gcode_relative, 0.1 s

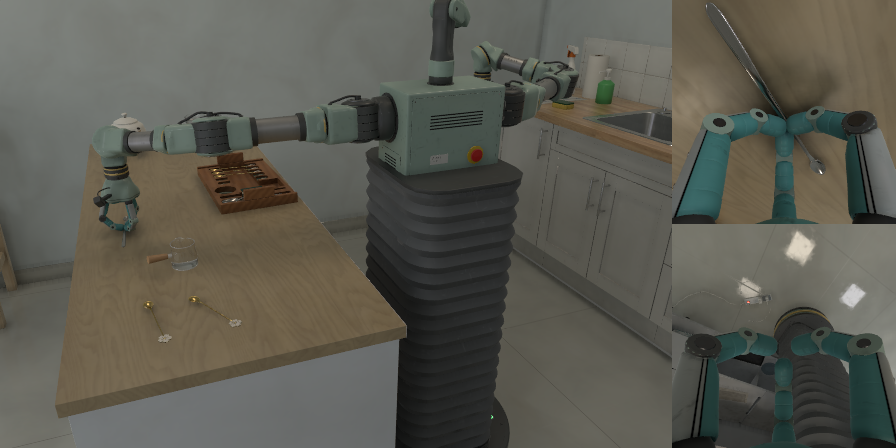R 450 -406 1085, -1 -1 -100, -100 0 1, 17, tips 0 -16 133, 14 8 133, -15 8 132. L 208 816 973, 0 0 -100, 5 100 0, 1, tips 0 11 132, 5 -3 132, -7 -4 132. Base. Camera -1277 743 1598, 86 -30 -41, -33 -94 -1

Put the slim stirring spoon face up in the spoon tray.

T1 G91 G1 X0.0 Y0.0 Z0.0 A0.0 B0.0 C0.0 S17.2
T2 G91 G1 X0.0 Y0.0 Z0.0 A0.0 B0.0 C0.0 S0.0
